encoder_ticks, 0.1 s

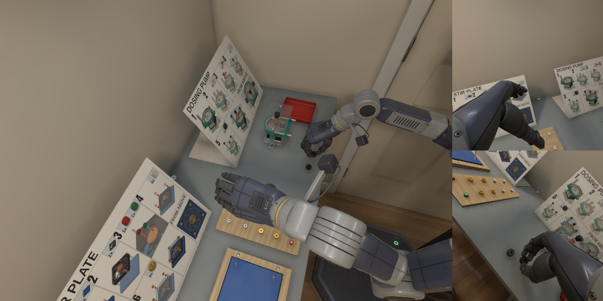R joints 8 -8 -11 110 10 -67 -19, 407 -135 855, 0 0 -100, 93 36 0, 11, tips 15 34 124, 24 61 125, 6 59 125, -11 43 56, -22 41 51. L joints 12 25 6 116 31 -88 9, 523 194 1107, 30 -47 -83, -95 -11 -29, 96, tips 15 12 123, 21 -106 124, 4 -106 125, -13 -107 122, -28 -104 102. Torso joints 654. Base. Camera 416 454 1635, 30 -51 -81, -92 -38 -9
2139,1951,1917,3303,2162,1287,1829,11,15,34,124,24,61,125,6,59,125,-11,43,56,-22,41,51,2184,2334,2111,3366,2400,1050,2151,96,15,12,123,21,-106,124,4,-106,125,-13,-107,122,-28,-104,102,654,0,0,2048

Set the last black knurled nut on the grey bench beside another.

2131,1913,1879,3277,2053,1370,1984,0,17,45,120,23,53,123,5,54,123,-11,43,56,-22,41,51,2184,2334,2111,3366,2400,1050,2151,96,15,12,123,21,-106,124,4,-106,125,-13,-107,122,-28,-104,102,654,0,0,2048
